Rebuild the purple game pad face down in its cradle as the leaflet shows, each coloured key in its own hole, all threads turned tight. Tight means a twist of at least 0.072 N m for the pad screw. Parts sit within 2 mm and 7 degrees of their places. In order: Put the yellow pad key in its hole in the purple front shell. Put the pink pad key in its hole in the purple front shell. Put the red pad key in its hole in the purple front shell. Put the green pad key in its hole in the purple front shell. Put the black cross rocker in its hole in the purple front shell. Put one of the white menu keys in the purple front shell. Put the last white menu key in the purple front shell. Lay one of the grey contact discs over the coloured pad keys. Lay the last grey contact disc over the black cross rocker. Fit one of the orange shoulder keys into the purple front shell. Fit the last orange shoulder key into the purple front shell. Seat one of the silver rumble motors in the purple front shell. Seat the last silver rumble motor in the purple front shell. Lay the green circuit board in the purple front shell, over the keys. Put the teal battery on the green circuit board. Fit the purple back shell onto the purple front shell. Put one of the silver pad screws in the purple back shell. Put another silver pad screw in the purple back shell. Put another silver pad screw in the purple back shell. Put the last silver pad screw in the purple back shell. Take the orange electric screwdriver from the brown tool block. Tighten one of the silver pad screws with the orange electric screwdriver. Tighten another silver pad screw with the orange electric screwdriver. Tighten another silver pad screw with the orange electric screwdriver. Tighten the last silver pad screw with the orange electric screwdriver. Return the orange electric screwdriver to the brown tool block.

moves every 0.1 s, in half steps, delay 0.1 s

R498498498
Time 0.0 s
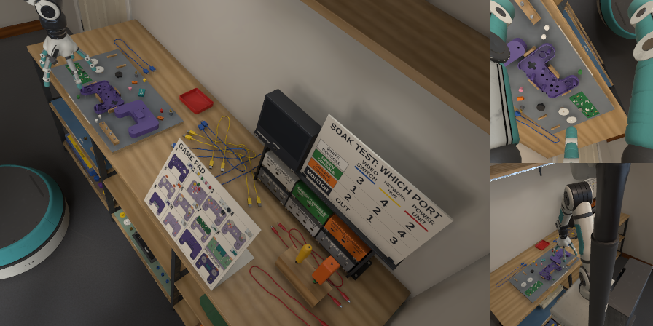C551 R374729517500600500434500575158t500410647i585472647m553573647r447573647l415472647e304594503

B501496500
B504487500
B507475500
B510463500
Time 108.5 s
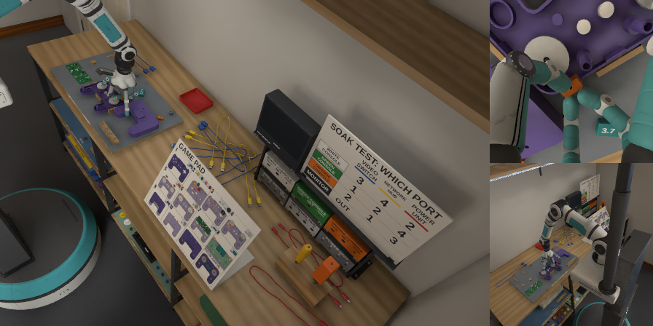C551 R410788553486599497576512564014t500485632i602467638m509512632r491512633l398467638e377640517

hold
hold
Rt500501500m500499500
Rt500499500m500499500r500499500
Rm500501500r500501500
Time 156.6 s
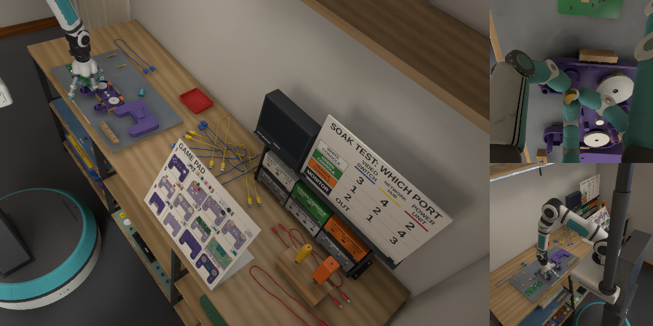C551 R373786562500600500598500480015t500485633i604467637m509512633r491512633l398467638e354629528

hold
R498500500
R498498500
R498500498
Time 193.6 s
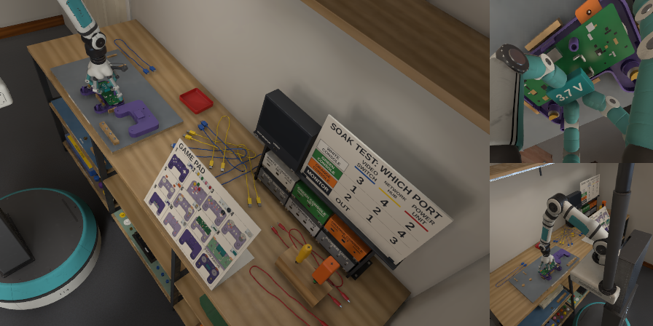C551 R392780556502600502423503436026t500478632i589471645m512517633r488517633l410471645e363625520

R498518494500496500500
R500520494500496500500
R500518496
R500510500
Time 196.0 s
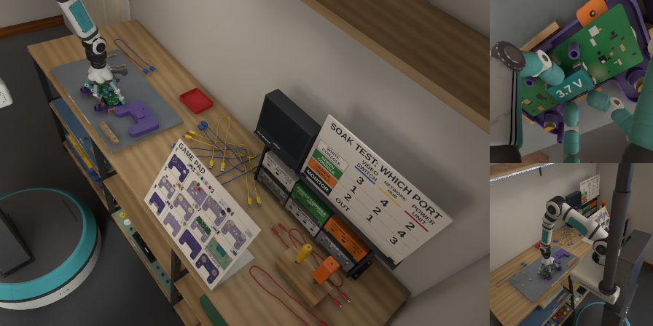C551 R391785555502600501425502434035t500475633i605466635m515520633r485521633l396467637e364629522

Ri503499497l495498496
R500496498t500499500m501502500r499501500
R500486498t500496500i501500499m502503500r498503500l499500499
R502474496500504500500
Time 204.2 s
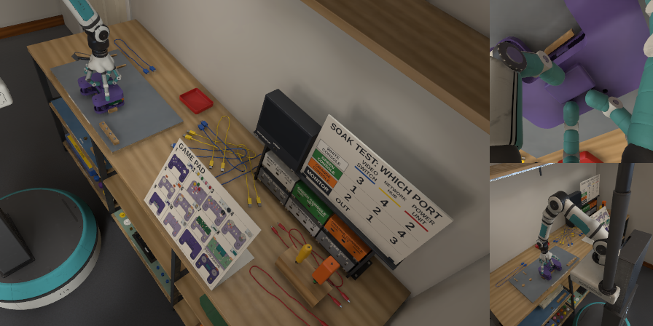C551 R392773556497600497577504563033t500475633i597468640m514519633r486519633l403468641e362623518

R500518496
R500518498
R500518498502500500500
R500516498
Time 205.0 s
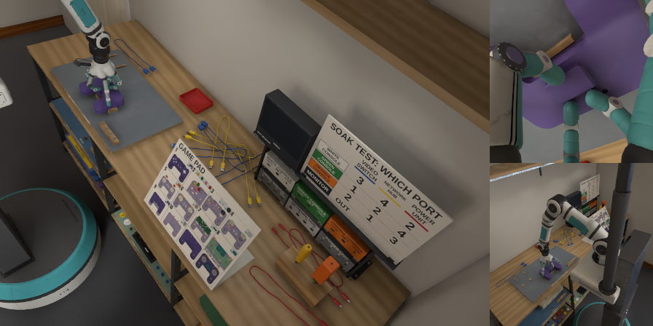C551 R392780556497600498577504563033t500475633i597468640m514519633r486519632l403468641e364627521

hold
R500498496t500502499m500499500r499499500
Rt500500501m500499500r500499500
Rt500499500m500501500r500501500
Rm501501500r499501500
Rt500498500m501502500r499502500
Rt500497500i506498496m502503500r498503500l494498496
R500498498i509497494l489497492
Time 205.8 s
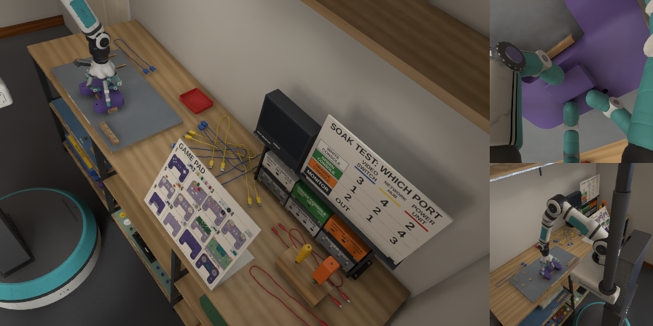C551 R392780556497600498577504563035t500474633i597468640m515520633r485520633l403468641e364627521

Ri510497493l489497492
Rt500500499i508497494l490497492
Ri506498495
Ri505498496l496499496
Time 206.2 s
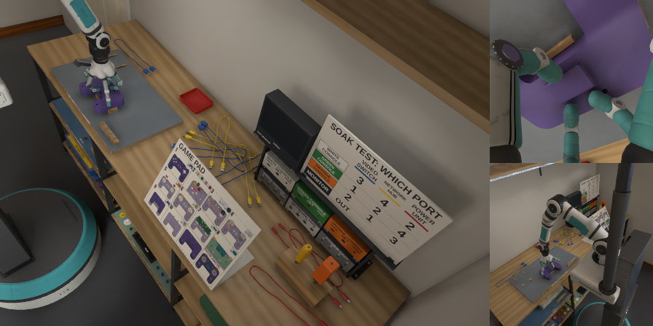C551 R392780556497600498577504563040t500472633i607465634m516522633r484523633l391465633e364627521

Ri504499497
hold
Rl496499496
Rl496499496
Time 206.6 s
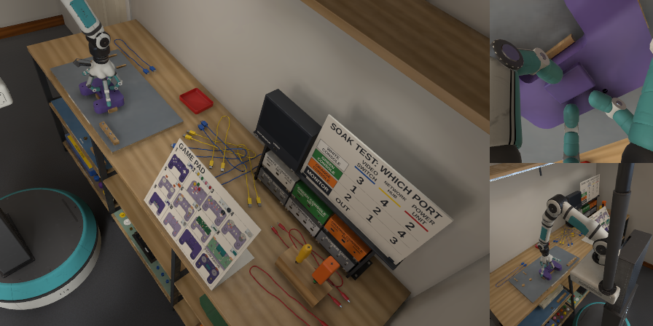C551 R392780556497600498577504563040t500472632i613463629m516522633r484523633l390464632e364627521

R500492496t500503500m498497500r502497500l496499497
R500480492t500507500m496494500r504494500
R503474472t500510500m494492500r506492500
R510478442500500498500t500504500m497496500r503496500
R514486416t500504500m497496500r503496500
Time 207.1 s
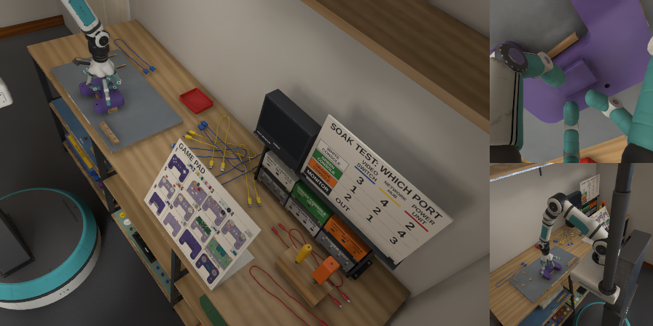C551 R392777552498600498577503563025t500480632i613463629m512517633r488517633l388464630e364622516

R515492400502500498500t500500499m499499499r501499499
R515496394t500502498i497501502m498498498r502498498l504501504
R515500392502500498500t500502501i499500500m499498500r501498500l500499500
R515500400t500501500m499499499r501499499l501500500
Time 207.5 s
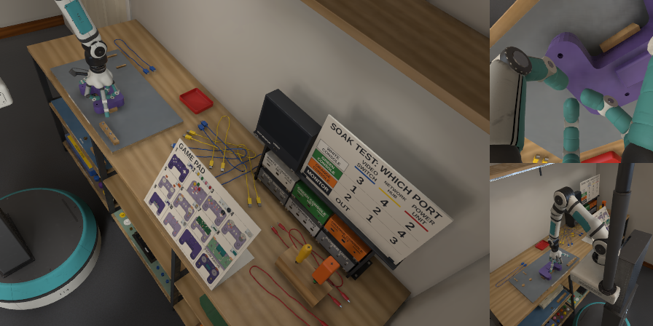C551 R396775530499600500577501563020t500482631i611464631m510514632r490515632l388464630e369617505

R512502414500500498500t500501499i497501503m499498499r501499499l502500501
R508502434t500500501i502499499m500500501r500500501l499500499
R505502454t500502500i499500501m499499500r501499500l500500501
R505504474t500502500i495502504l504501503
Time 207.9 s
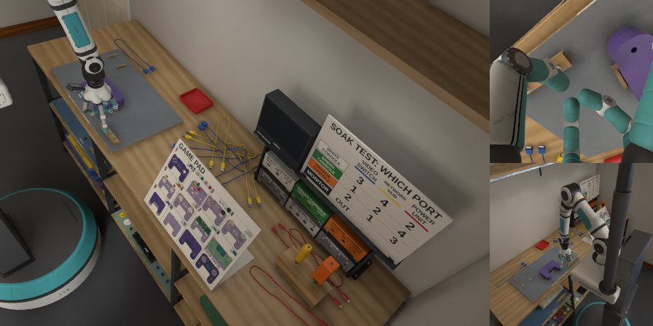C551 R398776513500600500577500564018t500483632i611464631m510513632r490514632l389464630e374616497

R500508488t500501500i501500499m500499500r500499500l499500499
R498506496t500499501i503499497m501501501r500500501l497499497
R498504500t500499501l496499497
Rl496499496
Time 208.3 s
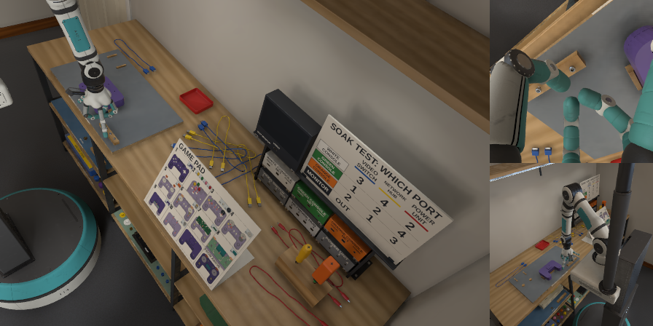C551 R399778511500600500577500564016t500484632i611464630m510513632r491513632l390464632e375617497

R500500498
hold
hold
hold
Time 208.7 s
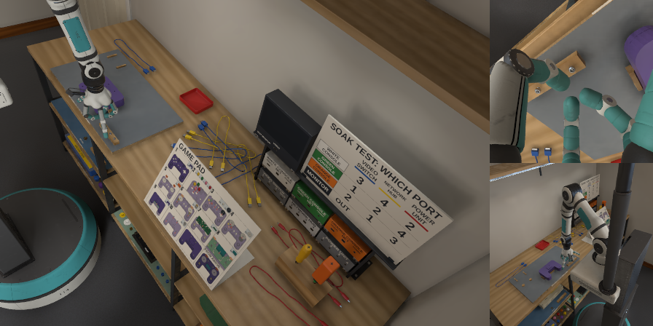C551 R399778511500600500577500564017t500484633i612463629m510514633r491513633l388464629e375617497

R498512498
R498526498
R500536498
R500538500
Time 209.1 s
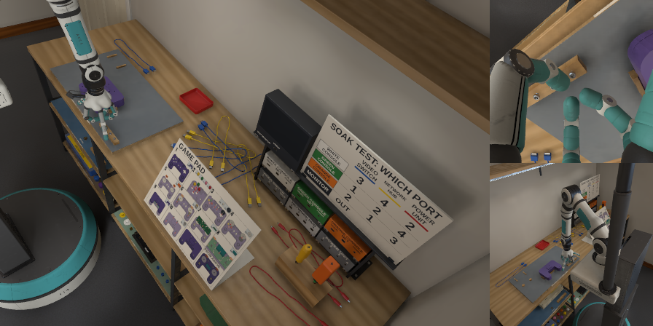C551 R399783511500600500577500564017t500484633i613463629m510514633r491513633l388464629e378622499

R498530498
R500518498
hold
R498500498
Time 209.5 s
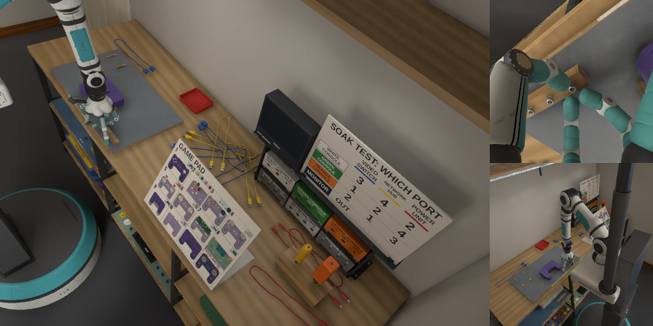C551 R399788511500600500577500564017t500484633i613463629m510514633r491513633l388464629e380626500

Rt500502500m499498500r501498500
Rt500505500m497496500r503496500
Rt500505500r503496500
Rt500505500m496496500r503496500
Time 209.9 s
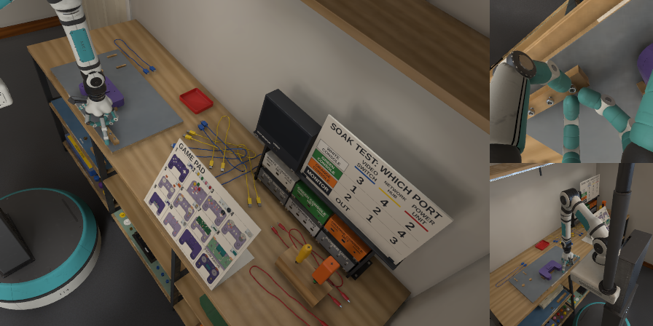C551 R399788511500600500577500563010t500488633i613463629m508511633r493510633l388464629e380626500

Rt500505500m496496500r503495500
Rt500505500m496495499r503495499
Rt500505500m496494500r505495501
Rt500502498i500500501m498498497r502498497l500500501
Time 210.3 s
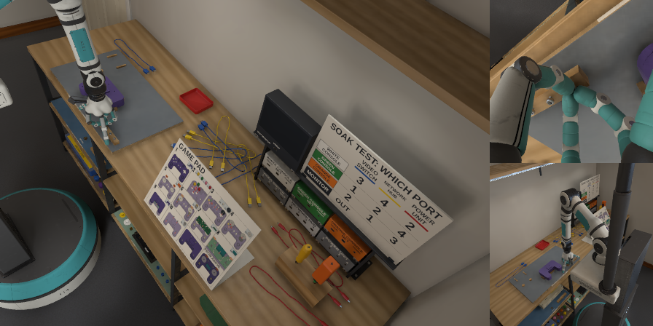C551 R399788511500600500577500563003t500491634i613463629m507508635r493507635l388464629e380626500

Ri497501503m497498496r503498496l504501503
Rt500503496i495502504l506502505
Ri494502505l505502504
Ri494502505
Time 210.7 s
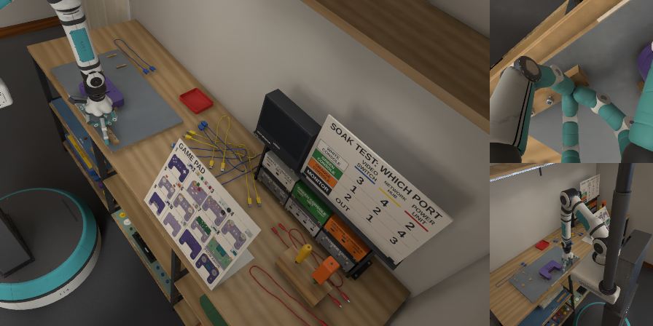C551 R399788511500600500577500563003t500491633i609465632m507507633r493507633l394466635e380626500

Rl498499498
R500498498i496501503
R500488498i496501503r503499498
R498474500
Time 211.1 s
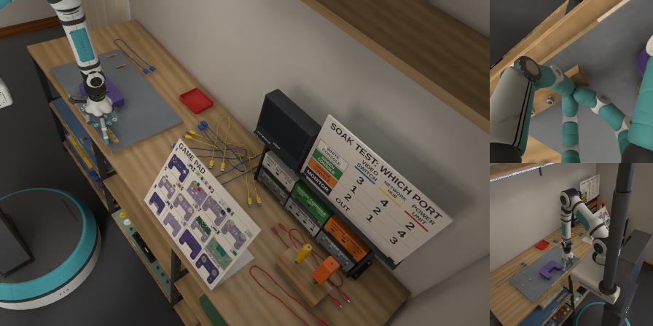C551 R399787511500600500577500564003t500491633i603466637m507508633r493507633l397466638e380625500

R492456510
R483444524
R467450545
R454464565
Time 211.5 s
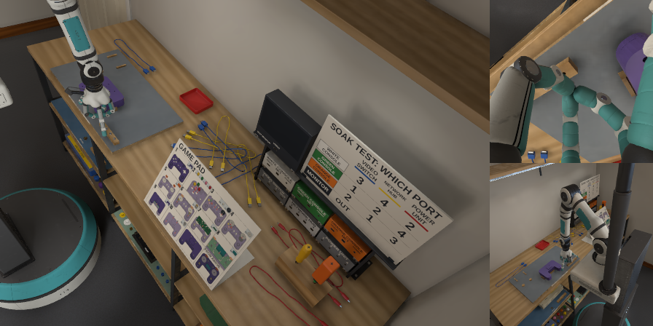C551 R396778515500600500577500563003t500491633i602467638m507508633r493507633l397466638e374618499

R448480575
R446492579
R446498581
R446500579
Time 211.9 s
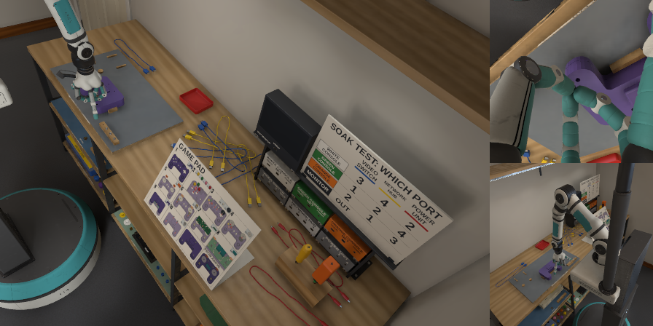C551 R383774535500600499577500563003t500491633i602467638m507508633r493507633l397466638e361615511

R448498577
R448498573
R454498563
R465498551
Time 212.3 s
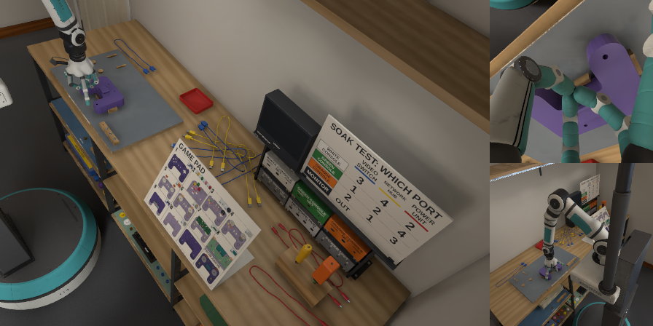C551 R372774551500600499577500563003t500491633i602467638m507508633r493507633l397466638e352617520

R475498535
R483500522
R492504510
R498506500
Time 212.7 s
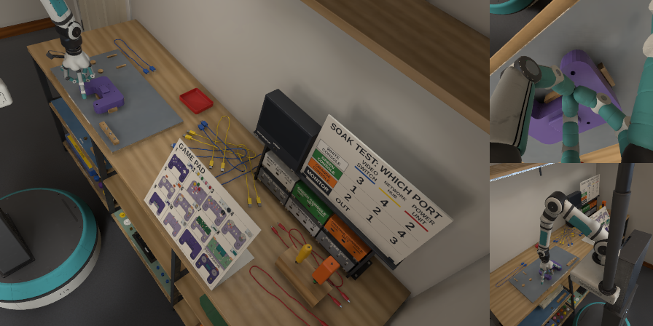C551 R368775557500600500577500563003t500491633i602467638m507508633r493507633l397466638e349618523

R500504498
R500502498
R500500498
hold
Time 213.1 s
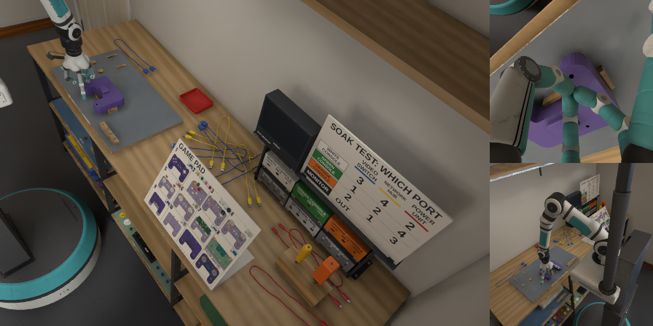C551 R368776557500600500577500563003t500491633i602467638m507508633r493507633l397466638e349619523

hold
R500508496
R500516496
R500516498
R500510498
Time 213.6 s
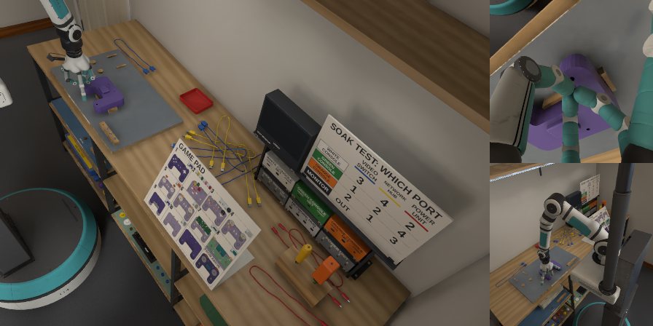C551 R368778557500600500577500563003t500491633i602467638m507508633r493507633l397466638e350620524

R500506496
hold
hold
R500500498
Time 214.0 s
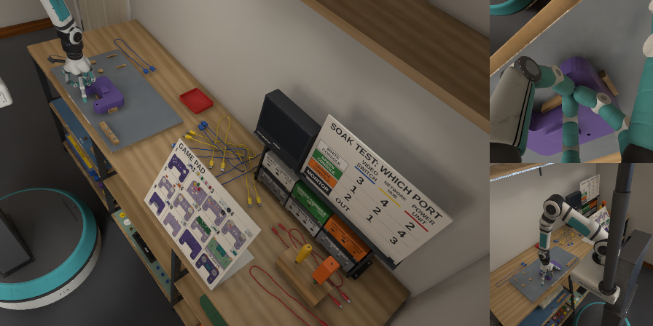C551 R368780557500600500577500563003t500491633i602467638m507508633r493507633l397466638e351622525

hold
R498500498
hold
R498498496
R500498496
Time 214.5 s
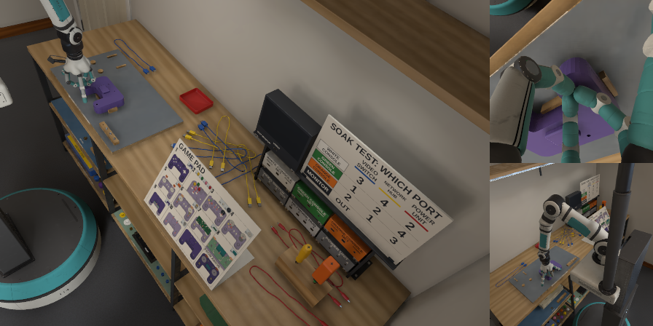C551 R368780557500600500577500563003t500491633i602467638m507508633r493507633l397466638e351622526

hold
R500500498
R500500498
hold
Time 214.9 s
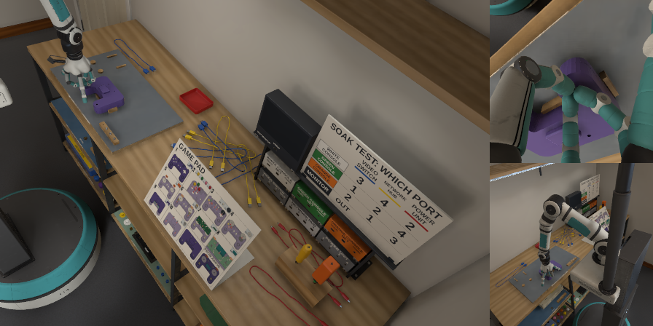C551 R368780557500600500577500563003t500491633i602467638m507508633r493507633l397466638e351622526

Rr503498498
hold
hold
Rt500501499m499499499r501499499l498499499
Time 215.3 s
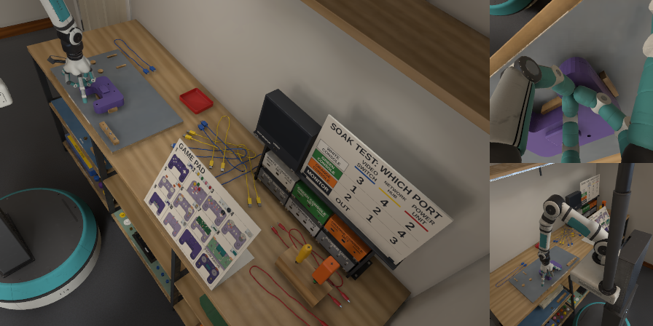C551 R368781557500600500577500563004t500491633i602467638m507508633r493507633l397466638e351622526

Rt500499500m500499500r501500500l499500500
Rm500501500r500501500
Rt500499500m500501500r499501500
Rt500496500i505499497m501503500r498503500l496499497
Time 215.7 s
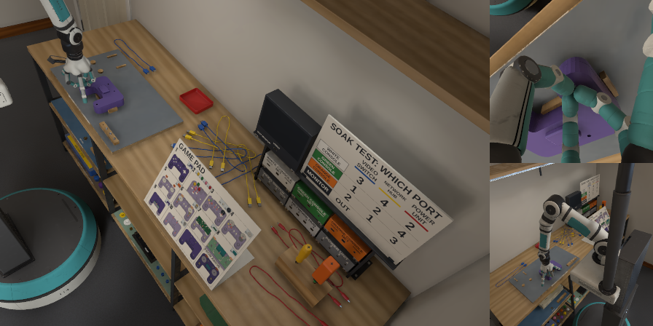C551 R368781557500600500577500563005t500490633i602467638m507508634r493507634l397467638e351622526

Rt500494500i508498494m503505499r497505499l495498496
Ri508498493m502504499r498505499l492497493
Rl493498494
Ri506498494l496499496
